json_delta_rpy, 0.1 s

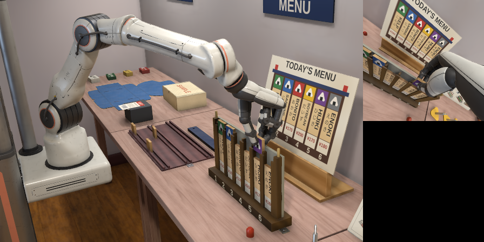R 541 -499 234, 2 1 -100, 100 2 2, 5, tips 22 52 177, 34 79 178, 9 78 178, -15 61 79, -31 59 72. Base. Camera -73 -1465 732, 34 87 -36, 92 -39 -8

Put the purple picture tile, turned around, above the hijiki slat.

{"arm": {"position": {"x": -0.1, "y": 0.0, "z": -0.5}, "grip": 0.00, "thumb": {"thumb_x": -0.5, "thumb_y": -6.1, "thumb_z": 1.5}, "index": {"index_x": 0.5, "index_y": 3.5, "index_z": 1.0}, "middle": {"middle_x": 0.1, "middle_y": 3.0, "middle_z": 1.0}}}
